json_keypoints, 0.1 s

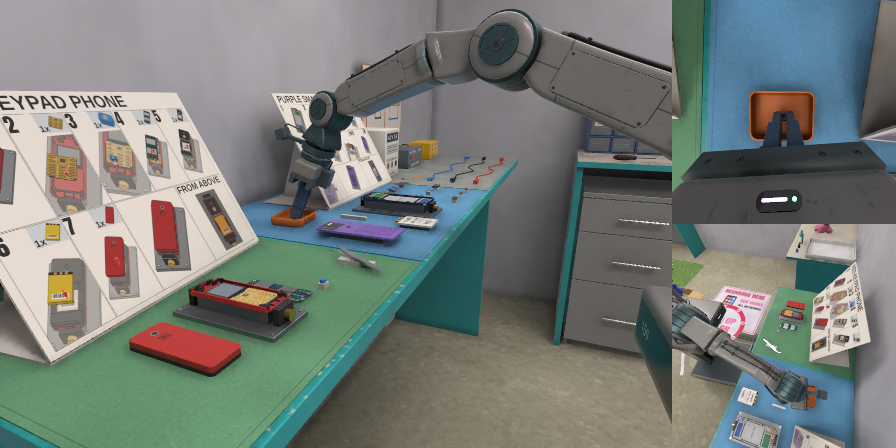R 779 -239 20, 35 3 -94, 10 -100 0, 7. Camera 346 602 255, 37 -89 -27, -93 -38 -1
{"arm": {"points": [736.8, -242.4, 132.1, 777.2, -225.5, 19.6, 779.8, -251.9, 19.7]}}

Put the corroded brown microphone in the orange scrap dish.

{"arm": {"points": [736.9, -242.4, 131.9, 777.3, -225.1, 19.4, 780.0, -252.3, 19.5]}}
